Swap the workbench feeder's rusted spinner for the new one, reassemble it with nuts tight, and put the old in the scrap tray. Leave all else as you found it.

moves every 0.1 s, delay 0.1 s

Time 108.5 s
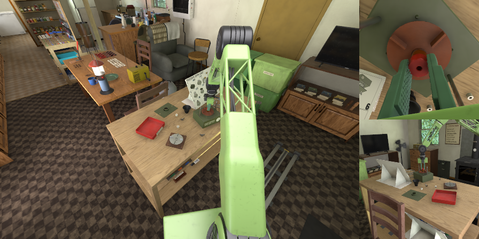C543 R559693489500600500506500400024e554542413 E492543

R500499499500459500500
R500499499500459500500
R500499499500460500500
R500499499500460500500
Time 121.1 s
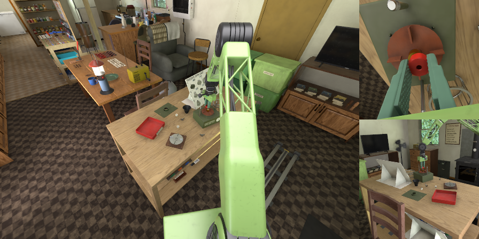C543 R553687491500600500453500588024e550539412 E492543

R459506506500532500500
R462507502500534500500
R466507498500535500500
R467507496500535500500
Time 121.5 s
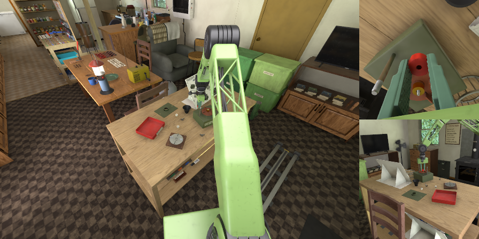C543 R536690492500600500503500600024e539542413 E492543

R470506491500535501500
R472507486500536501500
R474507479500537500500
R475507473500536500500
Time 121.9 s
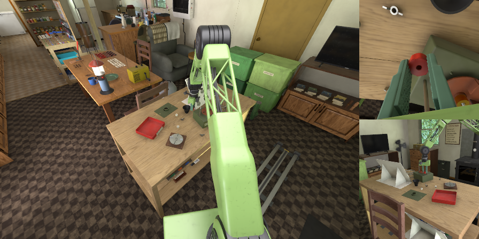C543 R523693486500600500555500584024e530541412 E492543

R478513470500533500500
R482526469499527500500
R487538472499520501500
R492545478500513501500
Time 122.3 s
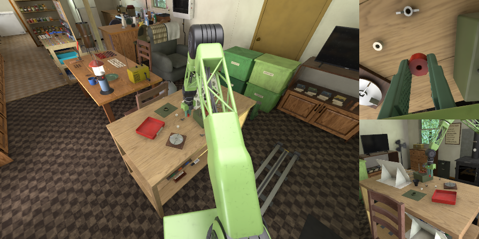C543 R516704473500600500584500554024e524542412 E492543

R495544485500507500500
R497538492500503500500
R499527496500502500500
R500516498
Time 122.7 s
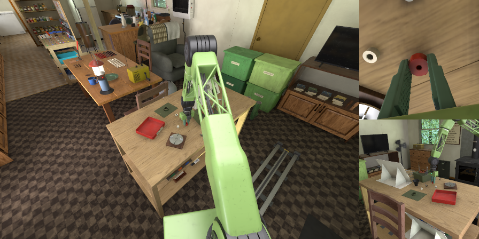C543 R514720468500600500588500547024e522553418 E492543

R500510500500500500512
hold
hold
hold
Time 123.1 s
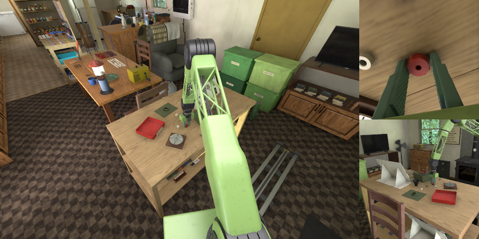C543 R514723468500600500588500547036e521555419 E492543

hold
hold
R500492500
R501483500
R505472498500499500497
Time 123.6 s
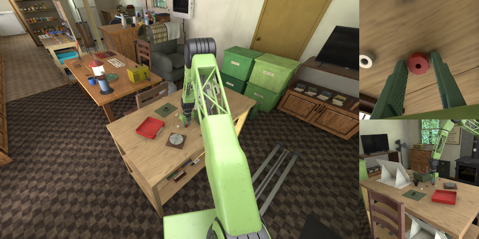C543 R514719468500600500588500547036e522552418 E492543

R509464497500498500497
R514458495500497500500
R519458493500495500500
R528464494500490500500
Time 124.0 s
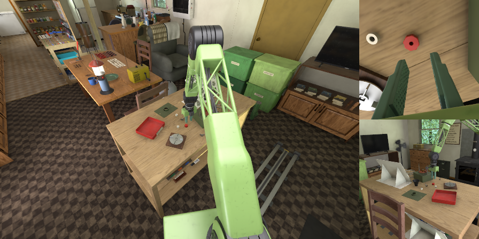C543 R520702466500600501586500552033e527538410 E492543

R536471496500486500500
R542480499499482500500
R545486504499479499500
R544489512500477499500
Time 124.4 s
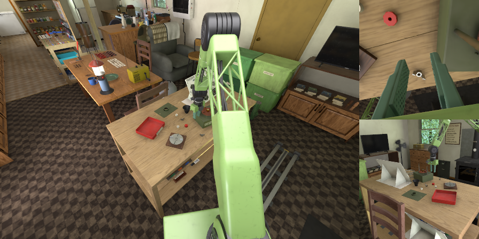C543 R538692466500600500569500573033e540530405 E492543

R540490521500477500500
R535491529500478500500
R531493535500480500500
R524495537500484500500
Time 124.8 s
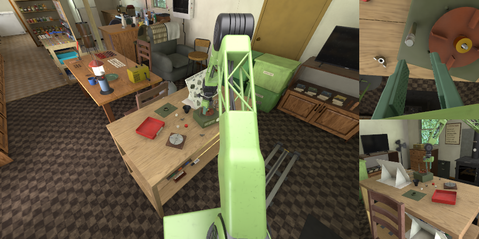C543 R554688478499600500541500591033e551533407 E492543

R517498535500488500500
R510504524501493499500
R505509512501497499500
R502506504
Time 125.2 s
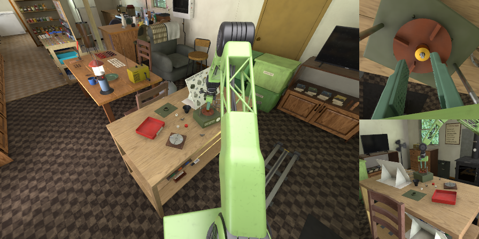C543 R559689488500600500529500596033e554540412 E492543

hold
R500500500
hold
R499502500
R499508500
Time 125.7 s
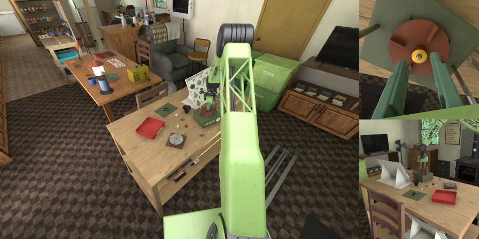C543 R559690489500600500529500596033e554540412 E492543

R499514501
R500517501
R500515500
R500509500
